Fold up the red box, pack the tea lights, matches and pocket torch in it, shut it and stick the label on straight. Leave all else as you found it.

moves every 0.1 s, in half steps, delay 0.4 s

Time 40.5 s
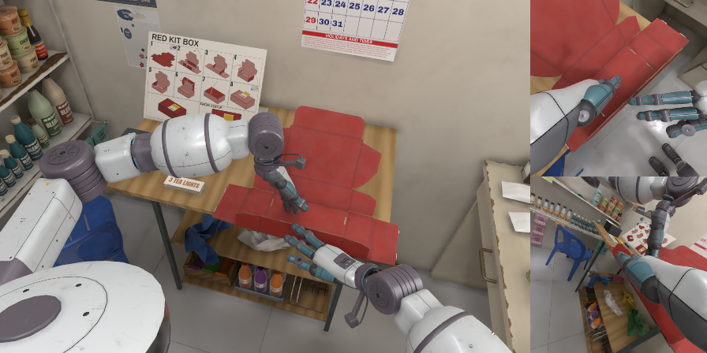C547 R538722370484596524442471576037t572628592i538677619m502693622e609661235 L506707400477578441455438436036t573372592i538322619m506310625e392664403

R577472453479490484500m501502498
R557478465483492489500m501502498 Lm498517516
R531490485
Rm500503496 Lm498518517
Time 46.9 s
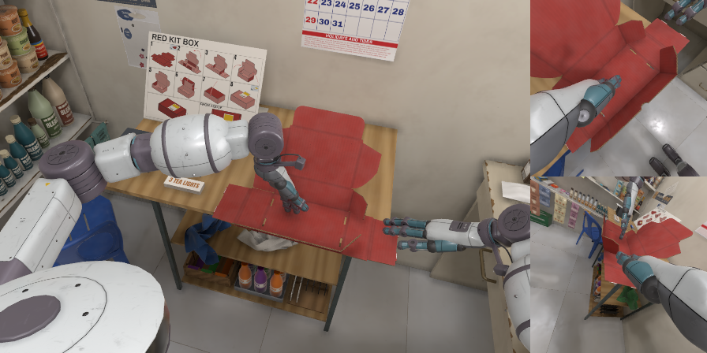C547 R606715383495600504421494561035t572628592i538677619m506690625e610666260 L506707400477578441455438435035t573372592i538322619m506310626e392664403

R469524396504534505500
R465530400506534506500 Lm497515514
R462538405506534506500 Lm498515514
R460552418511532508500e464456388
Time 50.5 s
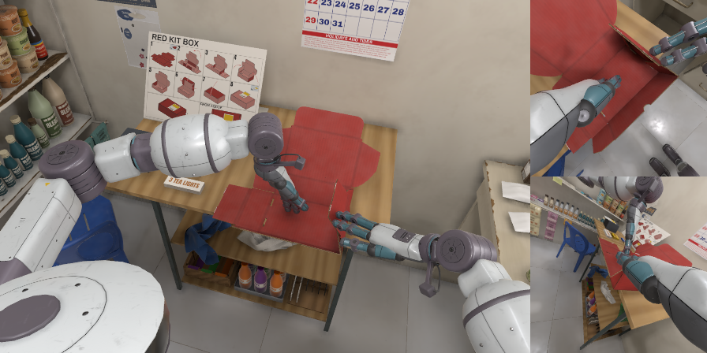C547 R572706374488598514437481576035t572628592i536676622m508692623e609659238 L506707400478578441455438435035t573372592i538322619m506311626e392664403

R562456467482522491500
R540472480488514493500
Ri500500499
Lm497519517
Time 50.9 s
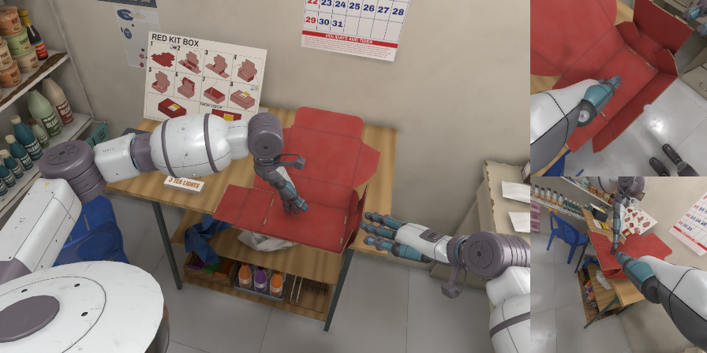C547 R582696365496600507450492586033t572628592i537674624m507690626e608655229 L506707400478578441455438435036t573372592i538322619m506310626e392664403

hold
Ri500505494
hold
R500502504 Lm497518516
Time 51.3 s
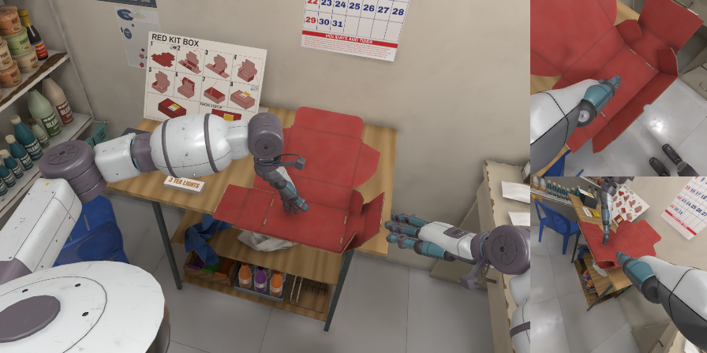C547 R589691361500600500458500591033t572628592i537673625m507689626e607655228 L506707400478578441455438435035t573372592i538322619m506310626e392664403

hold
hold
Ri501503496
hold
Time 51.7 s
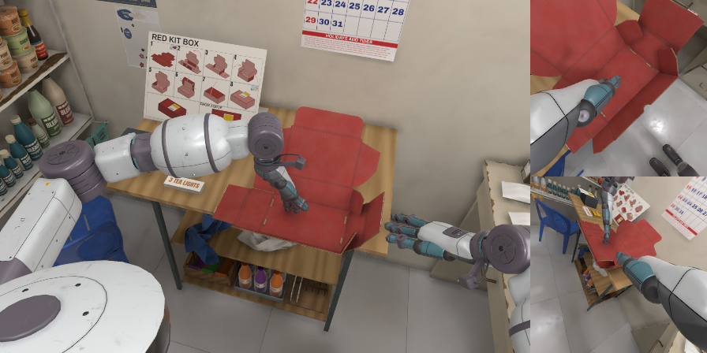C547 R589691361500600500458500591033t572628592i537674624m507689626e608655228 L506707400478578442455439435035t573372592i538322619m506311626e392664403

hold
R483486516490504497500 L496484500
R465470527481506492500 L494442503475502514500
R454460535476508490500 L481424501485508508500m499505504e511460501
R453458534476508490500e512504601 L463432494502516501500m502491492
R452458531476508490500 L444458482514524496500m503488490
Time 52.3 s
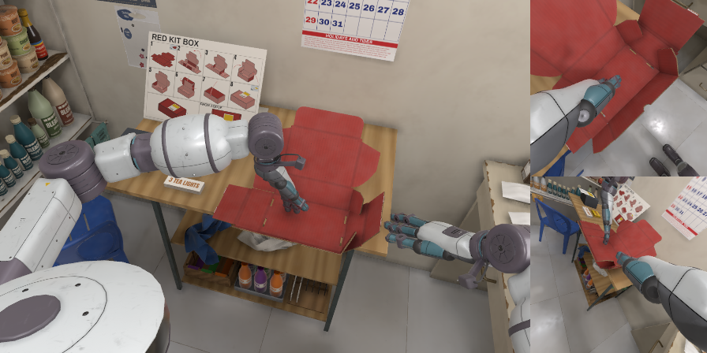C547 R588690362501600498459502591034t572628592i537674624m507689626e608655231 L506706400476577440456437436031t573372592i538322619m505319634e393664403

R451460533476508490500 L436484475518528491500m502489490
R452472536475508491500 L433500478521528491500m501492492
R453482538475508491500 L434502483522528489500
R452490536473508490500 L434500483523528490500
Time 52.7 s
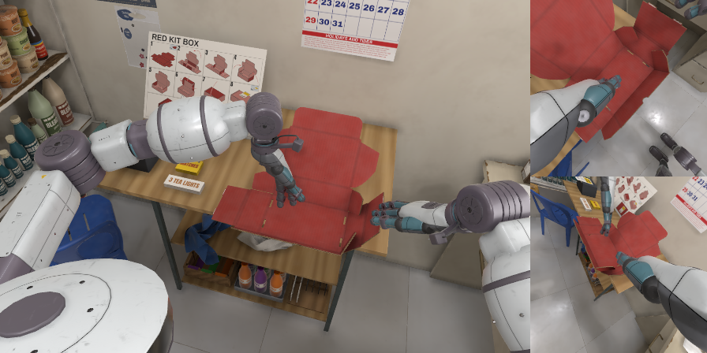C547 R578680368508597479466523591034t572628592i537674624m507689626e610657251 L497693398469578446448438441032t573372592i538322619m506317632e389656404

R451498533473506490500 L434502483522528489500
R451510533475506491500e480490593 L432508482520528488500e407506483
R450522535477506492500e477490585 L431518481517528484500
R450526535476508494500 L429526480515528481500
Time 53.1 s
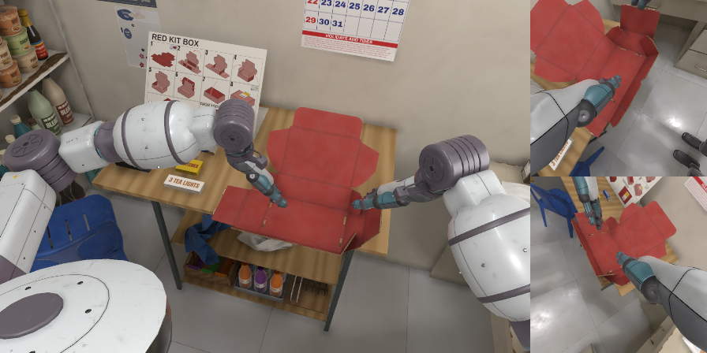C547 R569677374511592463472539588034t572628592i537674624m507689626e609656274 L485693396467587465433451443035t572372592i538322619m506311626e372657402

R448532534474506493500e471492584 L429536480509528478500
R451540533477506492500e472474569 L429540480508528477500
R456546531480506494500e475466555 L431542481508528477500
R468554522488504496500e483484536 L435542482508528477500
